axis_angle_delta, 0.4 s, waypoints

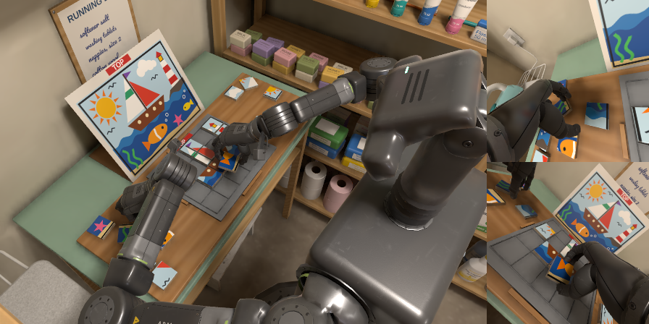R 440 -128 77, 9 4 -99, 93 35 10, 48, tips 15 15 125, 24 78 126, 6 78 125, -9 41 57, -21 42 51. L 505 142 72, 2 2 -100, -79 -61 -3, 60, tips 15 -9 125, 24 -84 125, 7 -84 125, -10 -40 66, -22 -40 59. Base. Camera 17 349 911, 37 -47 -80, -78 -63 1

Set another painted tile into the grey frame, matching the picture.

right position: -3.3 5.3 -0.6; rotation: 0.02 -0.13 -0.99 14.0; gripper: 3.3; thumb: 0.1 1.2 -0.1; index: -0.1 -0.6 -0.1; middle: 0.0 -0.5 -0.1; ring: -0.1 0.2 -0.1; little: 0.0 0.0 0.0
left position: 0.8 6.2 -0.7; rotation: -0.15 0.15 0.98 7.3; gripper: 6.0; thumb: 0.0 0.0 0.0; index: 0.0 0.0 0.0; middle: 0.0 0.0 0.0; ring: 0.0 0.0 -0.1; little: 0.0 0.0 0.0
base: 0.0 0.0 0.0
